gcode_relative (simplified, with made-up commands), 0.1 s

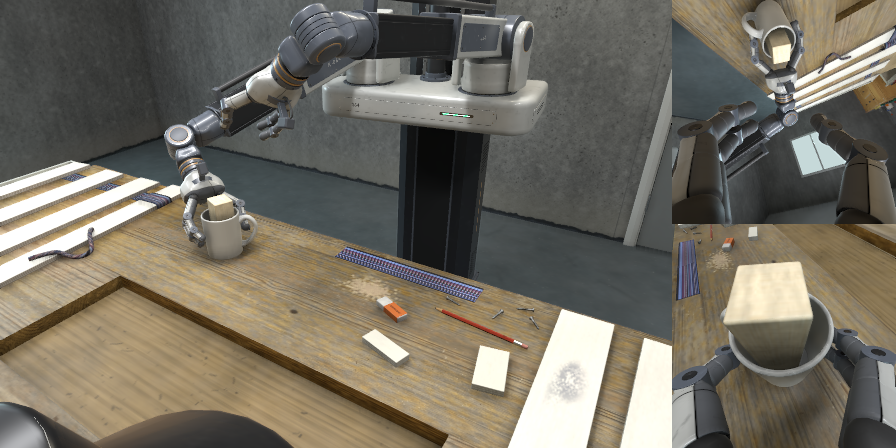R 698 -209 51, 39 72 -57, 88 -47 0, 82, tips 0 -51 145, 12 47 147, -12 48 147. L 681 -124 282, -11 -73 -68, 83 -43 34, 59, tips 0 39 145, 12 -38 146, -12 -38 147. Camera 1368 447 534, -77 -44 -46, -48 88 -3

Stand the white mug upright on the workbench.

T1 G91 G1 X0.0 Y0.0 Z0.0 A0.0 B0.0 C0.0 S100.1
T1 M100 (thumb) 0.0 1.0 0.1
T2 G91 G1 X0.0 Y0.0 Z0.0 A0.0 B0.0 C0.0 S59.5
